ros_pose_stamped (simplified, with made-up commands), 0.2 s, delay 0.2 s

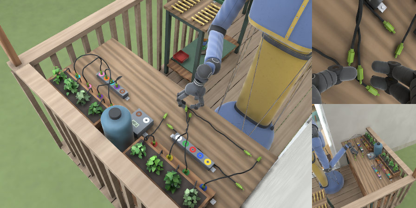R 602 -177 884, 30 -6 -95, 56 -79 23, 24, tips 0 -24 158, 15 23 160, -15 23 160. Base. Camera 1377 342 2195, -41 -41 -81, -70 71 0
pose: {position: {x: 0.6021, y: -0.1766, z: 0.8838}, orientation: {x: 0.937, y: 0.312, z: 0.133, w: 0.077}}
gripper: {position: 0.0240}
thumb: {thumb_x: 0.0000, thumb_y: -0.0238, thumb_z: 0.1583}
index: {index_x: 0.0152, index_y: 0.0228, index_z: 0.1600}
middle: {middle_x: -0.0152, middle_y: 0.0227, middle_z: 0.1600}
base: {forward: 0.0000, left: 0.0000, turn_left: 0.000}

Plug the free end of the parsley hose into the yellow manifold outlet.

pose: {position: {x: 0.5990, y: -0.1828, z: 0.8764}, orientation: {x: 0.934, y: 0.356, z: 0.030, w: 0.023}}
gripper: {position: 0.0244}
index: {index_x: 0.0152, index_y: 0.0230, index_z: 0.1597}
middle: {middle_x: -0.0152, middle_y: 0.0234, middle_z: 0.1603}
base: {forward: 0.0001, left: 0.0000, turn_left: 0.000}
